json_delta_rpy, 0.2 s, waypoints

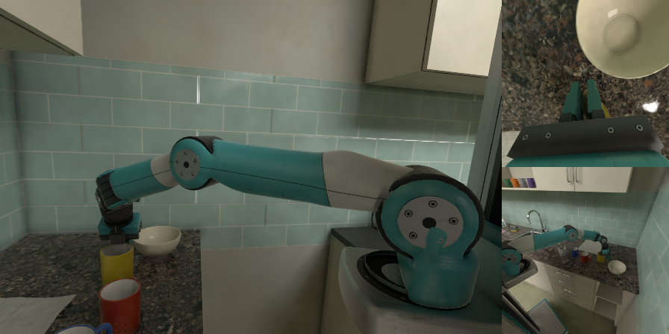R 858 -370 81, 15 -40 -90, -94 -34 0, 11. Camera 411 267 440, 14 -98 -16, -99 -15 5

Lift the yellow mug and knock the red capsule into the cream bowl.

{"arm": {"position": {"x": -19.7, "y": -4.0, "z": 2.0}, "rotation": {"roll": 0.1, "pitch": 0.1, "yaw": -9.4}, "grip": 0.00}}
